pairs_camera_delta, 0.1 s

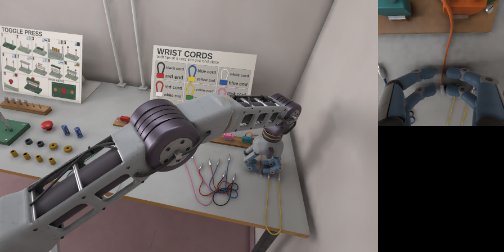R 251 150 772, -5 78 63, 98 16 -11, 19, tips 18 -18 131, 18 17 131, -18 17 131, -18 -17 131. Camera 622, 3 -74 -67

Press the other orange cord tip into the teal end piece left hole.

position x=-9 y=+1 z=+3 rotation rx=+0.0 ry=-0.1 rz=+0.0 grip=+1 thumb thumb_x=+0 thumb_y=+0 thumb_z=+0 index index_x=+0 index_y=+0 index_z=+0 middle middle_x=+0 middle_y=+1 middle_z=+0 ring ring_x=+0 ring_y=-1 ring_z=+0
